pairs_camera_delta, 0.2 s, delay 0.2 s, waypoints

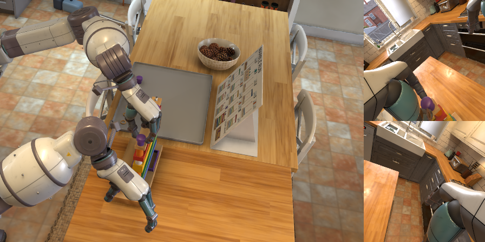R -140 239 1317, -12 75 66, 84 42 -33, 119, tips 21 -14 152, 30 130 154, 6 130 155. L -124 45 1520, -12 74 66, -92 -33 21, 12, tips 22 -36 153, 24 -81 155, 9 -56 87. Base. Camera 1345, 12 -75 -65

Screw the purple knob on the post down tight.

R: position x=+0 y=+0 z=+0 rotation rx=+0.1 ry=-0.5 rz=-0.4 thumb thumb_x=+0 thumb_y=+0 thumb_z=+0 | L: position x=+0 y=+0 z=+0 rotation rx=+0.1 ry=-0.7 rz=-0.1 grip=-12 thumb thumb_x=-4 thumb_y=-7 thumb_z=-1 index index_x=+5 index_y=+8 index_z=-2 middle middle_x=+0 middle_y=+0 middle_z=+0 | base forward=+0 left=+0 turn_left=+0.0
